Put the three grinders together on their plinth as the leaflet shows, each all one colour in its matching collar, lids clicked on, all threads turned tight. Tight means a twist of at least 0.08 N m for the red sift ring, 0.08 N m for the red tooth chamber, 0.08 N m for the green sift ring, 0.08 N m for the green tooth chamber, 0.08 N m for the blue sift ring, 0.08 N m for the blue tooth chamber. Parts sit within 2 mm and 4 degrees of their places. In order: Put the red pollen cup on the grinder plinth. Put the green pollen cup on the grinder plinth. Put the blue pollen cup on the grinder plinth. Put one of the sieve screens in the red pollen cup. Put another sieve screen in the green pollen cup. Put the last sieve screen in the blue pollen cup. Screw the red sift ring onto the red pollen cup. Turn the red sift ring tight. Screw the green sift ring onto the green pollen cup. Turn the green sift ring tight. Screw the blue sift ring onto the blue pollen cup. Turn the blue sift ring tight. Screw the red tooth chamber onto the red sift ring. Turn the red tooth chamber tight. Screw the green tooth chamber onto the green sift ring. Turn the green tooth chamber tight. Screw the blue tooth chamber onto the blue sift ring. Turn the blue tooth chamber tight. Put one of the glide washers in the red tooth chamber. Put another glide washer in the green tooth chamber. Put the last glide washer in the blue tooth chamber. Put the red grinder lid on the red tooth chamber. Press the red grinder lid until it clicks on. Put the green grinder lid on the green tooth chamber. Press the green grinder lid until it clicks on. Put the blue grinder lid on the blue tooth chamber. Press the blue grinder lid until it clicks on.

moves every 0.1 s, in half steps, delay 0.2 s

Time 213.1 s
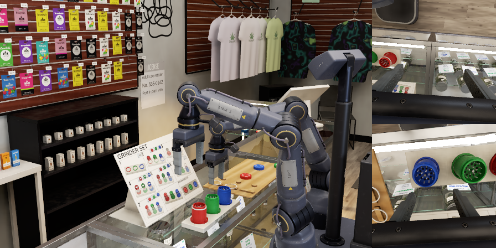C512 R533649667500600500445500417068e609572663 L502599562500600500444500417110e575568559

R559552623
R556576617
R549586604
R534566571
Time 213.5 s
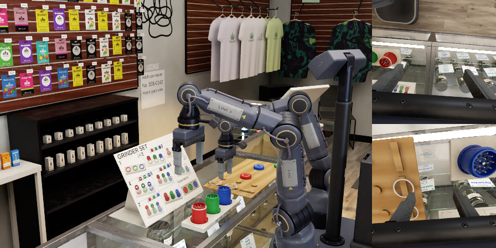C512 R545654692500600500445500417068e616569675 L502599562500600500444500417110e575568559

R522538537
R509514513
hold
R502498501
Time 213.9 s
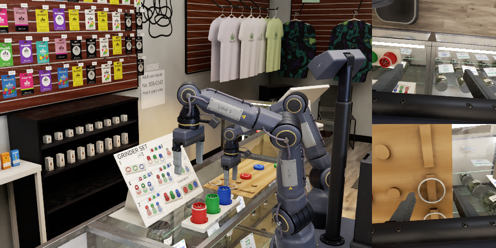C512 R552668708500600500445500417068e615571682 L502599562500600500444500417110e575568559

hold
R502500501
R502504501
R502508501
R502512501
